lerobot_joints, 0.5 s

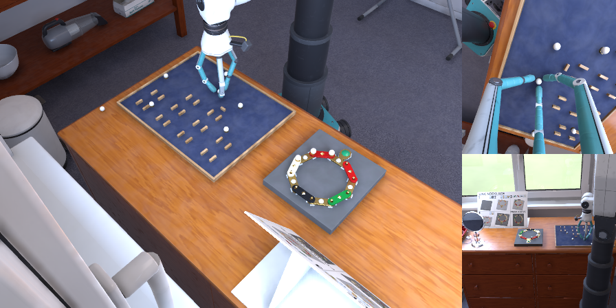R joints -43 20 14 129 24 -89 76, 157 -409 22, 0 0 -100, 27 -96 0, 21, tips 0 -17 200, 15 8 199, -14 8 200. Torso joints 548. Base. Camera 998 -736 837, -58 24 -78, 42 91 -3
{"j1.pos": -42.5, "j2.pos": 19.8, "j3.pos": 14.0, "j4.pos": 129.3, "j5.pos": 23.7, "j6.pos": -88.8, "j7.pos": 76.3, "grip.pos": 12, "thumb_x.pos": 0.0, "thumb_y.pos": -17.3, "thumb_z.pos": 199.5, "index_x.pos": 14.8, "index_y.pos": 8.4, "index_z.pos": 199.4, "middle_x.pos": -14.5, "middle_y.pos": 8.2, "middle_z.pos": 199.6, "t1.pos": 548.0, "forward.pos": 0.0, "left.pos": 0.0, "turn_left.pos": 0.0}

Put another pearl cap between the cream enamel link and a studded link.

{"j1.pos": -42.5, "j2.pos": 19.8, "j3.pos": 14.0, "j4.pos": 129.2, "j5.pos": 23.7, "j6.pos": -88.6, "j7.pos": 76.2, "grip.pos": 6, "thumb_x.pos": 0.0, "thumb_y.pos": -10.4, "thumb_z.pos": 199.5, "index_x.pos": 9.8, "index_y.pos": 5.8, "index_z.pos": 199.4, "middle_x.pos": -8.9, "middle_y.pos": 4.6, "middle_z.pos": 199.6, "t1.pos": 548.0, "forward.pos": -0.2, "left.pos": 0.0, "turn_left.pos": 0.0}
